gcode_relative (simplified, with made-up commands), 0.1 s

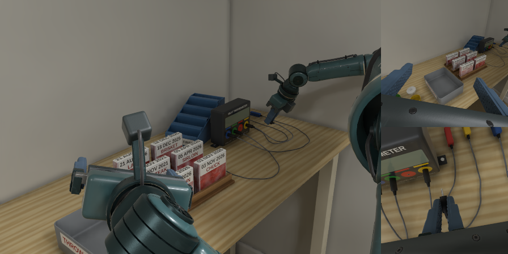R 535 -466 73, 47 -8 -88, -17 -99 0, 11. L 365 467 358, 73 -65 -22, -68 -67 -28, 110. Base. Camera 35 808 620, 51 -77 -39, -84 -54 -3

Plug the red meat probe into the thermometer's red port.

T1 G91 G1 X10.6 Y15.4 Z-2.3 A-0.3 B-0.1 C0.8 S0.3
